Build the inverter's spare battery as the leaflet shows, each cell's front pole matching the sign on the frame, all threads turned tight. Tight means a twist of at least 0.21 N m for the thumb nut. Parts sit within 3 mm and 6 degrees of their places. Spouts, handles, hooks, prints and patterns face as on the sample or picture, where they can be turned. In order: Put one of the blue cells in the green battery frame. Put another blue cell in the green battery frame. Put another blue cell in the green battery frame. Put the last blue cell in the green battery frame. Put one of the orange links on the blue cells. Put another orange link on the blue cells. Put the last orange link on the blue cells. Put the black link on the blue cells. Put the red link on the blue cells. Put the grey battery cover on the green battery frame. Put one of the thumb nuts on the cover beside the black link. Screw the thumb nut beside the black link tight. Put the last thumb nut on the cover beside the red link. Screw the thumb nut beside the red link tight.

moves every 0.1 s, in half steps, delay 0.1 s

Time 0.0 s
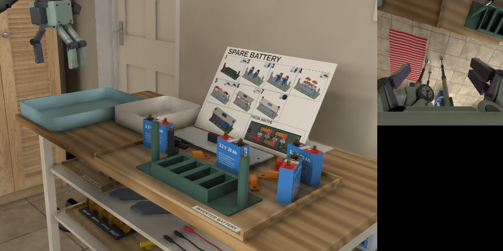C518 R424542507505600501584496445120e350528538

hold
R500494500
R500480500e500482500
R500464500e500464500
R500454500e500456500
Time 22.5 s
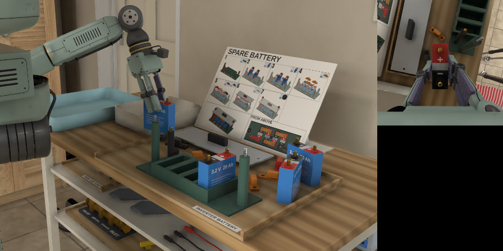C518 R481573545533592477444500417032e382555536

R517442458500470500500
R518450454500466500500
R519456452498462499500
R519464452498462499500
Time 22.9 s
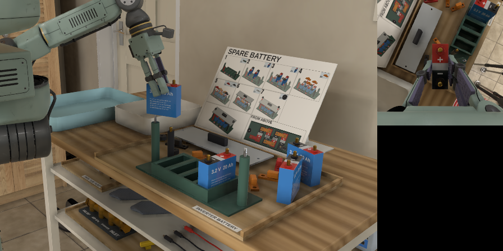C518 R484560537537592486464500407032e381544533

R519470452500464500500
R519474452500464500500
R520478451500462500500e510464490
R520482451498462499500e524486504
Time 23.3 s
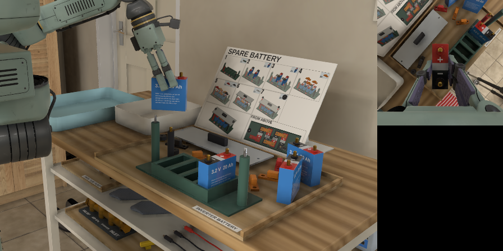C518 R489554526540592497492500400032e381532529

R520484451498464499500e535496512
R519488452500464500500e543496515
R519492452500462500500e547494516
R519498452500462500500e553492515
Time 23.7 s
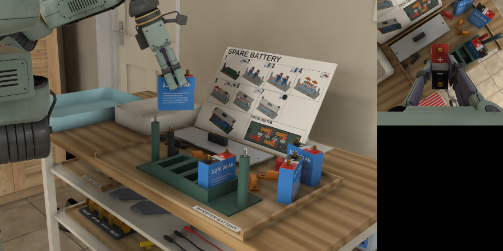C518 R493551515539592508520500402032e388530531

R518506454500464500500e554490511
R518512454500466497500e550486506
R515520457498468499500e550490506
R513530460500470500500e555496509
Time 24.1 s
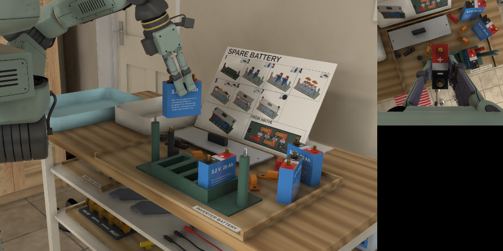C518 R497553505536591519546500411032e400527533

R514546466500474500500e554506511
R512562469500478500500e540502506
R507576476500482500500e530508506
R504582483498488499500e532536517
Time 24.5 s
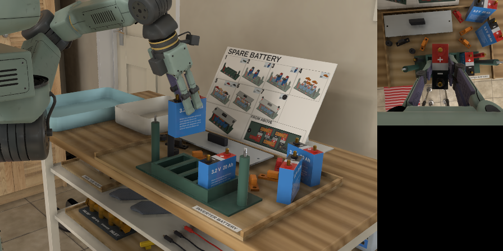C518 R500563497531591525563500422032e410527534

R501570491498494499500e527548521
R500550497
R498522499
R498506499
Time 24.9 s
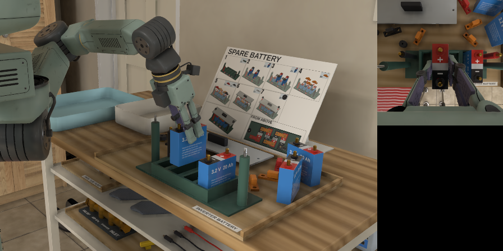C518 R501579495530591527567499426032e415534538

hold
hold
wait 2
R498502499
R498508496500500503500
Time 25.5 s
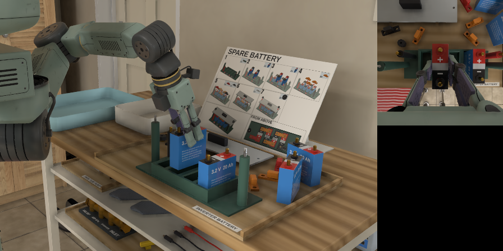C518 R501580495530591527567499426032e415535538

R500518497
R500524500
R498526499
R498526499
